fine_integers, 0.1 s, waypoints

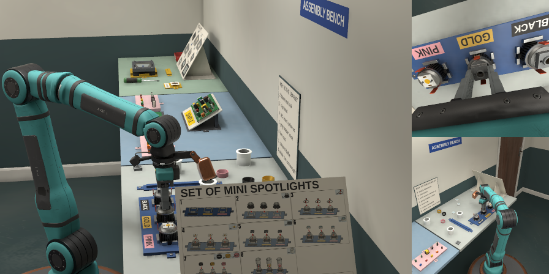R 351 -280 71, 0 0 -100, 7 100 0, 29. Base. Camera 118 -1952 858, 20 92 -33, 98 -21 -1
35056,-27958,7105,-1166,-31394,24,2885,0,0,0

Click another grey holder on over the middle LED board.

35034,-27935,7491,-1306,-31396,20,2085,30,53,-1
